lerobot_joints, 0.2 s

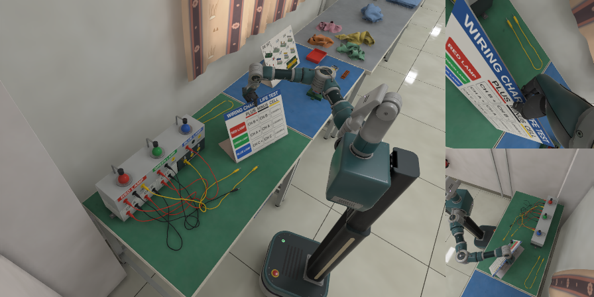R joints 95 64 -95 82 -102 90 -150, 524 -420 233, -54 -6 -84, 81 -30 -50, 0, tips 17 40 123, 21 52 126, 4 50 125, -12 48 121, -27 47 109. Torso joints 746. Base. Camera 308 777 1249, 20 -62 -76, -93 -35 5
{"j1.pos": 94.6, "j2.pos": 64.2, "j3.pos": -95.2, "j4.pos": 81.7, "j5.pos": -101.8, "j6.pos": 89.8, "j7.pos": -150.2, "grip.pos": 0, "thumb_x.pos": 16.8, "thumb_y.pos": 39.9, "thumb_z.pos": 123.4, "index_x.pos": 21.5, "index_y.pos": 52.2, "index_z.pos": 125.9, "middle_x.pos": 3.6, "middle_y.pos": 50.3, "middle_z.pos": 124.5, "ring_x.pos": -12.0, "ring_y.pos": 47.8, "ring_z.pos": 121.1, "little_x.pos": -27.2, "little_y.pos": 47.2, "little_z.pos": 108.7, "t1.pos": 746.4, "forward.pos": 0.0, "left.pos": 0.0, "turn_left.pos": 0.0}

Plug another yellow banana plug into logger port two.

{"j1.pos": 95.0, "j2.pos": 64.2, "j3.pos": -95.0, "j4.pos": 81.8, "j5.pos": -101.6, "j6.pos": 90.3, "j7.pos": -150.8, "grip.pos": 0, "thumb_x.pos": 19.8, "thumb_y.pos": 73.9, "thumb_z.pos": 104.4, "index_x.pos": 18.5, "index_y.pos": 27.3, "index_z.pos": 112.9, "middle_x.pos": 4.4, "middle_y.pos": 43.4, "middle_z.pos": 120.6, "ring_x.pos": -12.0, "ring_y.pos": 44.3, "ring_z.pos": 119.2, "little_x.pos": -27.2, "little_y.pos": 47.2, "little_z.pos": 108.7, "t1.pos": 746.6, "forward.pos": 0.0, "left.pos": 0.1, "turn_left.pos": 0.0}
